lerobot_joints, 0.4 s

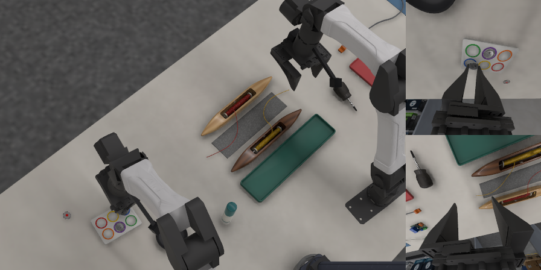R joints 0 26 74 81 88 1, 399 -292 967, -2 4 -100, 1 100 4, 75. L joints 5 18 105 47 92 0, 401 278 878, 19 3 -98, 8 100 4, 19. Camera -44 622 2388, 29 -37 -88, -61 -78 13
{"right_j1.pos": 0.2, "right_j2.pos": 25.9, "right_j3.pos": 73.7, "right_j4.pos": 81.3, "right_j5.pos": 87.8, "right_j6.pos": 0.6, "right_grip.pos": 100, "left_j1.pos": 5.0, "left_j2.pos": 17.5, "left_j3.pos": 104.9, "left_j4.pos": 46.6, "left_j5.pos": 92.5, "left_j6.pos": -0.1, "left_grip.pos": 25}

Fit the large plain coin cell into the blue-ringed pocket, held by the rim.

{"right_j1.pos": 0.2, "right_j2.pos": 25.9, "right_j3.pos": 73.7, "right_j4.pos": 81.3, "right_j5.pos": 87.8, "right_j6.pos": 0.6, "right_grip.pos": 100, "left_j1.pos": 5.0, "left_j2.pos": 17.5, "left_j3.pos": 104.9, "left_j4.pos": 46.0, "left_j5.pos": 91.6, "left_j6.pos": -0.1, "left_grip.pos": 24}
